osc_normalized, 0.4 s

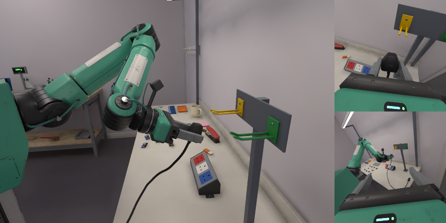R 505 -107 1390, -1 98 -20, 99 -2 -14, 110. L 488 473 1188, 51 75 -43, 82 -57 -2, 48. Camera 748 100 1409, -66 68 -32, 73 68 -6

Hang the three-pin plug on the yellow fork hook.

[-0.004, 0.006, 0.002, 0.000, 0.000, 0.000, -1.00, 0.016, -0.045, 0.061, 0.028, -0.023, 0.005, 0.30]
